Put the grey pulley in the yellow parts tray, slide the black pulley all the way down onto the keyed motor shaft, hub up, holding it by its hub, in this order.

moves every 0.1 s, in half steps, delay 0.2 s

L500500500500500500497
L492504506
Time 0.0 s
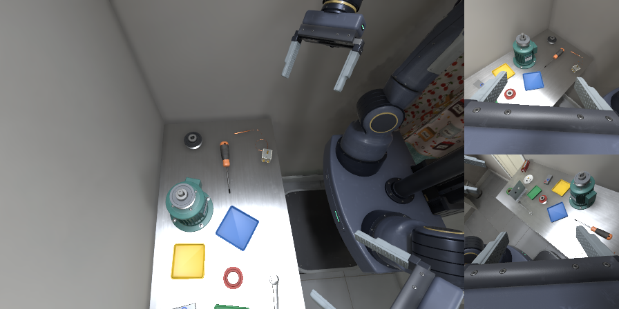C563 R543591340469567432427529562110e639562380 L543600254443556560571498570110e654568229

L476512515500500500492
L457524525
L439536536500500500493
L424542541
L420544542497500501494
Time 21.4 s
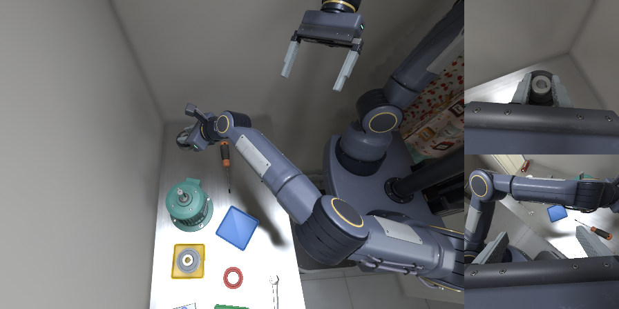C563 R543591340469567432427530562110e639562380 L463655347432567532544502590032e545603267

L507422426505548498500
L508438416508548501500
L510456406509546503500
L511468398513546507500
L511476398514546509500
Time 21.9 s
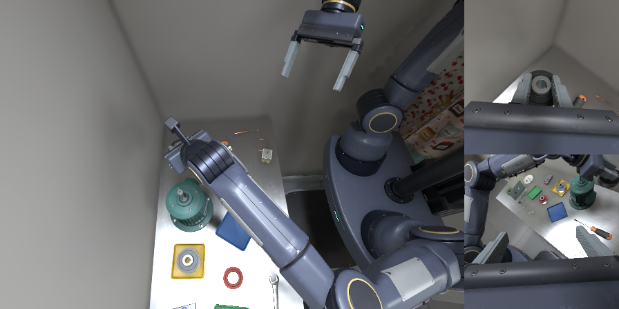C563 R543591340469567432427530562110e639562380 L465637326455567559578498563032e546606239

L509486403516542510500
L507494413516536510500
L505512443510522508500
L504526476505510504500
L505520498
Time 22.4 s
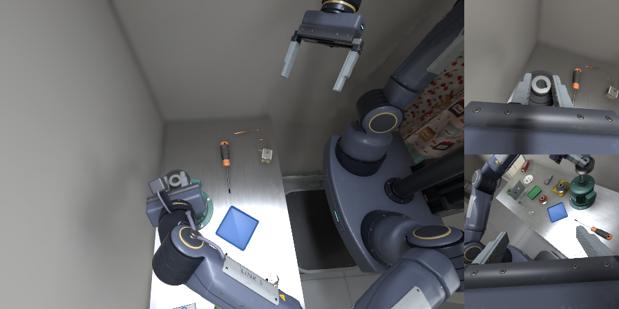C563 R543591339469567432427529562110e639562380 L466633301475556579595500530032e547621220

hold
hold
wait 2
L503496499502500501500
L502498501
hold
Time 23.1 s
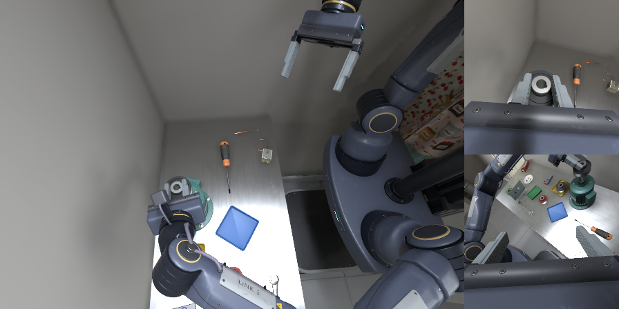C563 R543591340469567432427529562110e639562380 L467637300477555581596500528032e548626218

hold
L504496501
hold
hold
L503500499
L503506499
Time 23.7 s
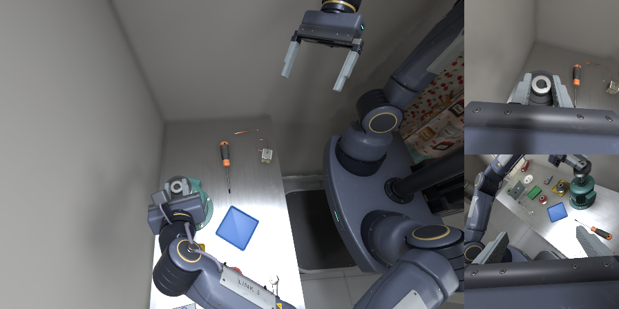C563 R543591340469567432427529562110e639562380 L467637300477554581596500527032e548626218

L503508499
L503508499
L503508499
L504508499
L504508499
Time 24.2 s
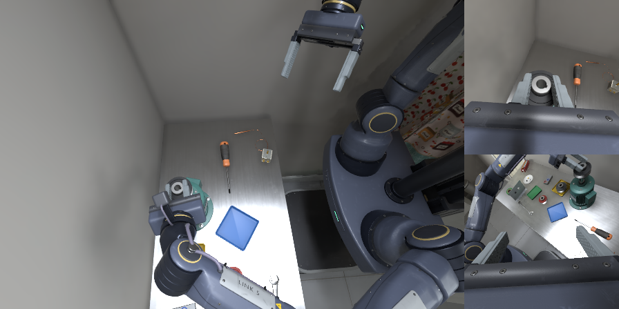C563 R543591340469567432427529562110e639562380 L467639300477554581596500527032e548627217

L504506499
hold
hold
hold
L504512499
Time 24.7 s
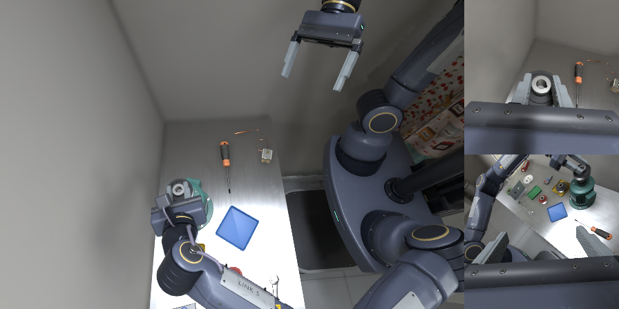C563 R543591340469567432427529562110e639562380 L467642300477554581596500528032e548629217

L504528499
L504536501
L504536501
L504532499
L504522499
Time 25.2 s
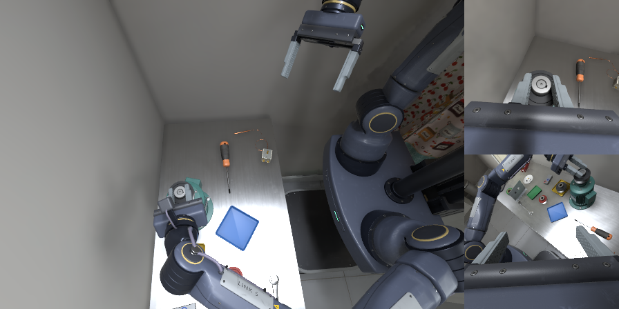C563 R543591339469567432427529562110e639562380 L467648300477554581596500527032e548631216

L504510499
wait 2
L504502501498500499512
L504500501
hold
L504498501
hold
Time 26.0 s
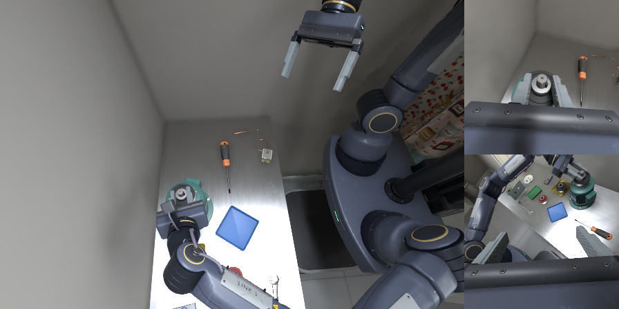C563 R543591339469567432427529562110e639562380 L467651300476554581596500528032e548634215

hold
hold
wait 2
L503480499
L503458499
L509434499
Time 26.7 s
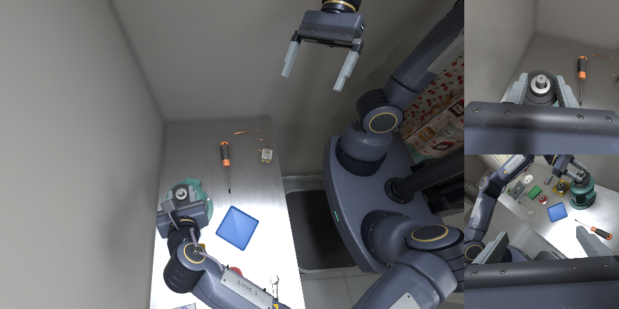C563 R543591340469567432427529562110e639562380 L467651300477555581596500528044e548634215

L521422495
L546432489
L569454484
L562474486
L544482490
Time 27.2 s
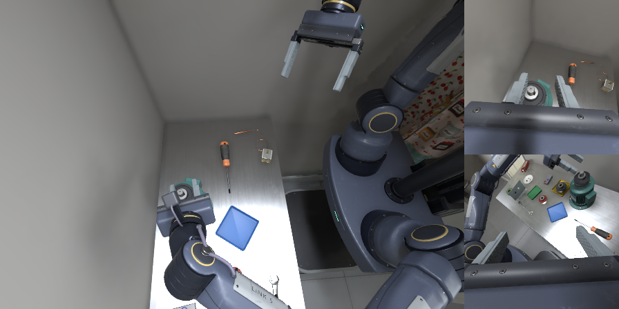C563 R543591340469567432427529562110e639562380 L476634298476555580596500528044e553624210

L523490495
hold
hold
hold
hold
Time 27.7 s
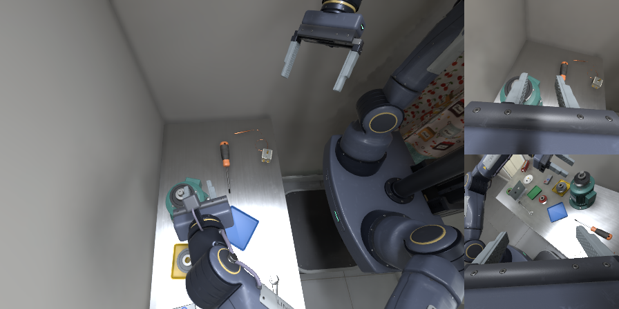C563 R543591339469567432427529562110e639562380 L482631296476554580596500528044e557622206

hold
hold
hold
hold
hold
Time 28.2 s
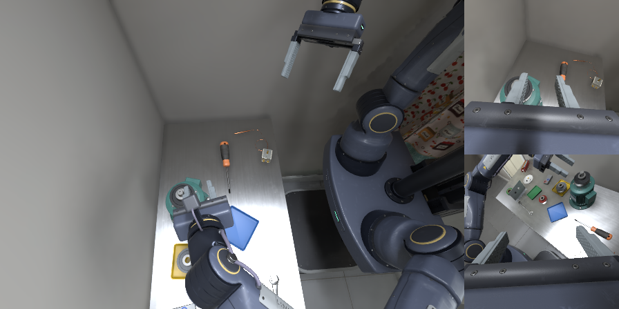C563 R543591339469567432427529562110e639562380 L482631296477554581596500528044e557622206

done
